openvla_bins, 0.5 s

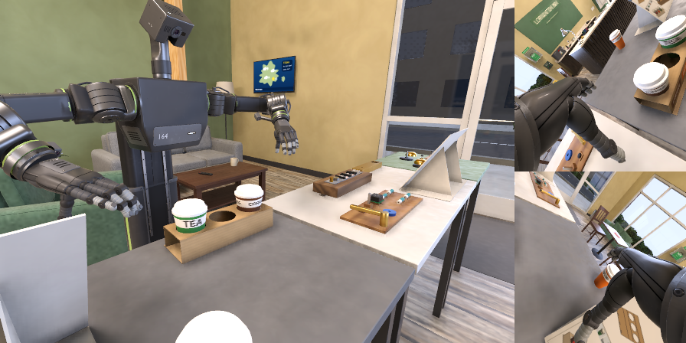R -254 82 419, 24 94 23, 97 -20 -16, 81, tips 13 -31 89, 18 110 90, 3 110 91, -11 111 88, -26 105 70. L 82 -63 888, 2 99 12, -17 -12 98, 81, tips 13 22 97, 18 -101 97, 3 -101 98, -10 -101 95, -23 -98 78. Base. Camera 387, 0 -97 -26

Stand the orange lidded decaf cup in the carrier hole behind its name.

178 137 121 131 190 150 255 128 128 128 128 128 128 128 128 128 128 128 128 128 128 128 128 128 128 128 128 128 255 128 128 128 128 128 128 128 128 128 128 128 128 128 128 128 128 128 128
